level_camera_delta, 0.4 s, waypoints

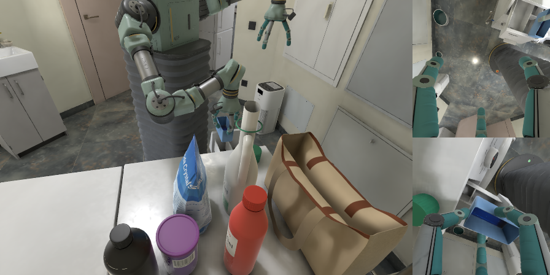R 96 506 734, -1 100 1, -20 -1 98, 52, tips 0 -32 146, 30 18 146, -30 18 146. L 298 231 1022, 0 100 0, -54 0 -84, 142, tips 0 82 147, 71 -41 147, -71 -41 147. Camera 1432, 1 61 79, 100 -2 0

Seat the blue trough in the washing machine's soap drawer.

R501520499499499500485t500508498i486494496m516494495 L499500500500500500500
